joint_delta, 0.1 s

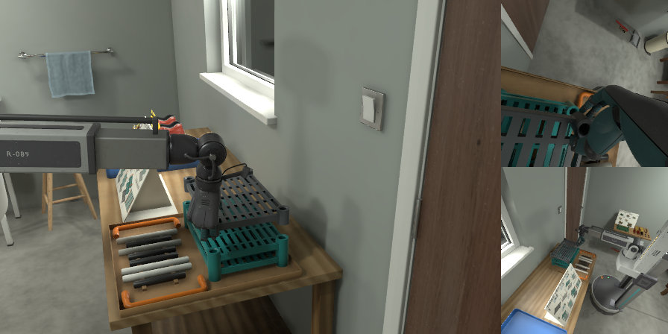R joints 3 85 137 3 -92 105, 660 5 165, 10 62 -78, -33 -72 -61, 40, tips 16 17 122, 24 74 123, 5 71 123, -8 29 64, -17 31 57. Torso joints 702. Base. Camera 550 -1060 738, 19 92 -36, 98 -20 -2

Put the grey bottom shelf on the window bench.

R485506497513498517485t500519495i498488498m500491497r500500500l501500501 B500500500
